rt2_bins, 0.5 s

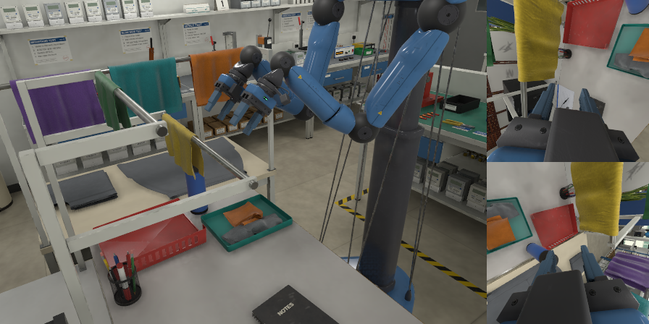R 554 -228 456, 68 1 -73, 73 0 68, 50. L 551 -55 456, 69 -1 -73, -73 -1 -69, 49. Base. Camera 1033 823 834, -43 -78 -45, -86 50 -5

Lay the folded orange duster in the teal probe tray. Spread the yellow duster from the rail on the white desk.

0 153 131 159 127 131 127 106 153 137 159 130 131 130 110 128 128 128
